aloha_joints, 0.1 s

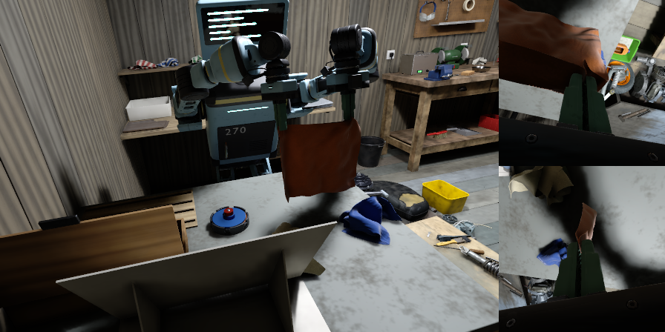R joints 145 -2 -88 50 -79 101 127, 596 13 310, 17 1 -99, -94 -29 -17, 2. L joints 145 34 -87 78 -80 105 -129, 583 224 311, 17 2 -99, -10 99 0, 2. Torso joints 363. Base. Camera 1360 -221 558, -90 16 -42, 20 98 -7
[2.535, 0.589, -1.513, 1.360, -1.403, 1.833, -2.246, 0.02, 2.539, -0.030, -1.529, 0.874, -1.375, 1.757, 2.209, 0.02, 0.363, 0.000, 0.000, 0.000]

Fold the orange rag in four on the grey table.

[2.519, 0.595, -1.514, 1.370, -1.397, 1.828, -2.240, 0.02, 2.524, -0.027, -1.530, 0.882, -1.368, 1.757, 2.224, 0.01, 0.363, 0.000, 0.000, 0.000]
